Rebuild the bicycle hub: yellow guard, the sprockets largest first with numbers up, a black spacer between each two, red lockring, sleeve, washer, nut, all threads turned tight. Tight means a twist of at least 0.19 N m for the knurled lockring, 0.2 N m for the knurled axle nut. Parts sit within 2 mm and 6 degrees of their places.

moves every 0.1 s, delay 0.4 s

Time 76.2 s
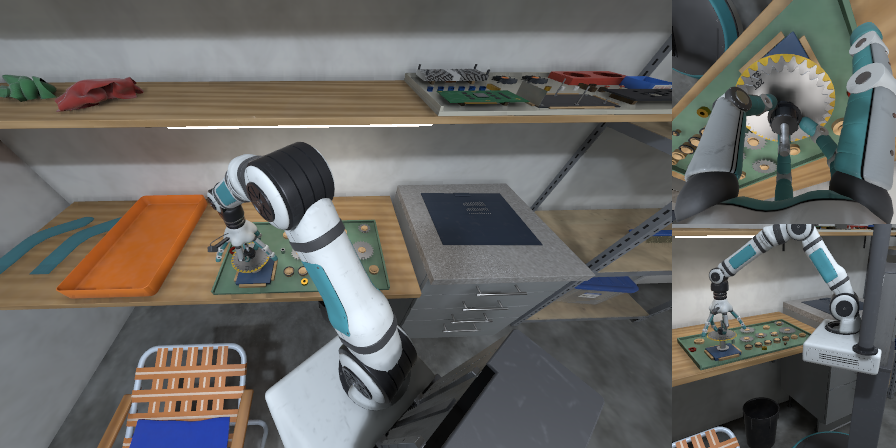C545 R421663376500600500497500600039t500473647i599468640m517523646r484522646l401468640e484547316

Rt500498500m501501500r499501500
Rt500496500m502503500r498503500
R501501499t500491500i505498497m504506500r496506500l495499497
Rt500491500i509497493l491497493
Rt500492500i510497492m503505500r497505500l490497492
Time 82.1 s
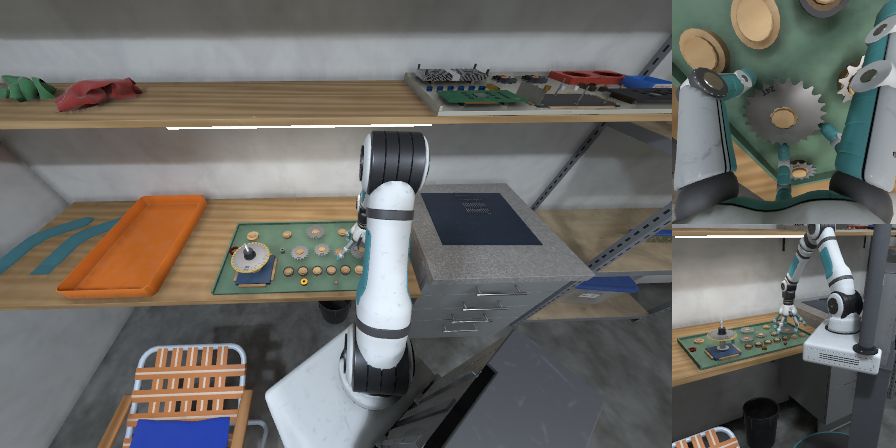C545 R526688400500600500477500597106t500439647i613463629m536549646r464549647l387463629e522548333

Rt500508500m495493500r505493500
Rt500505500m497496500r503496500
Rt500505500m497496500r503496500
Rt500502500m499499500r501499500
Rt500505499i498501502m497497499r503496499l504501504
Ri495502504l506502505
Rt500505499i494502505m497496499l506502505
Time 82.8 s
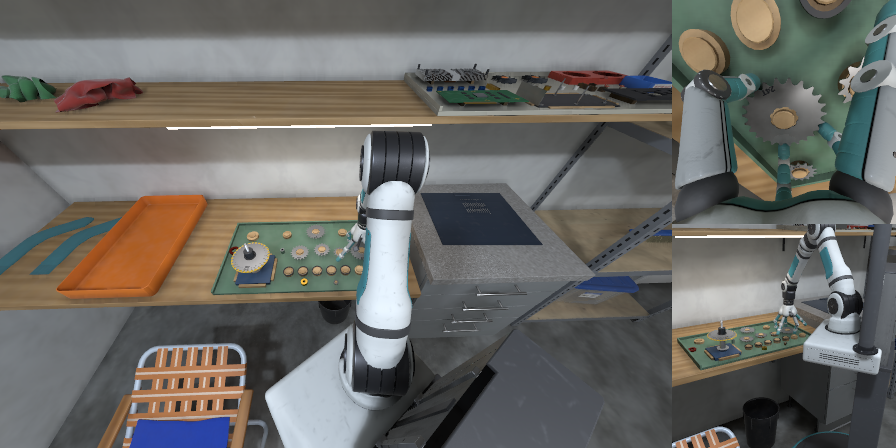C545 R526688400500600500477500597094t500445647i613463629m532544647r467545647l387463629e522549334

R500498499i495502504m498496500l505502505
R500496499i494502505l506502505
R500494499i494502505l506502505
R500492499i494502504l504501503
R500488499i497501502l501500500
R501485499
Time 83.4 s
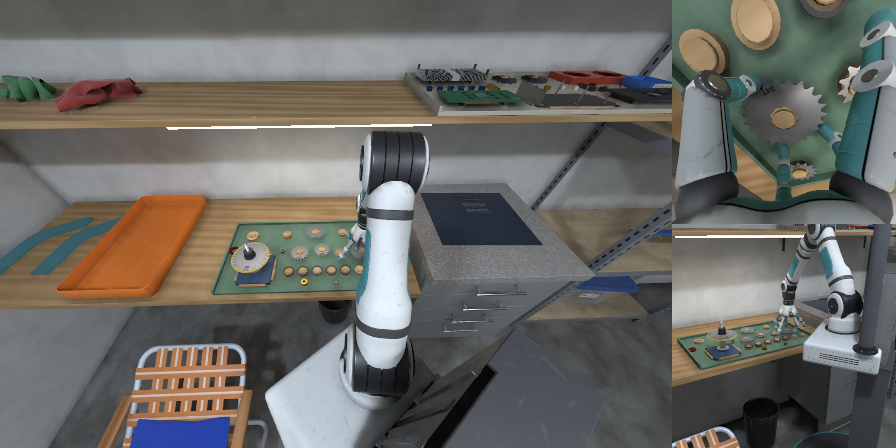C545 R526688400500600500477500597093t500446647i607466635m532544646r468544646l394465635e522548334

R501486500i498501501l501500500
R500489499l503501502
R500494499
hold
hold
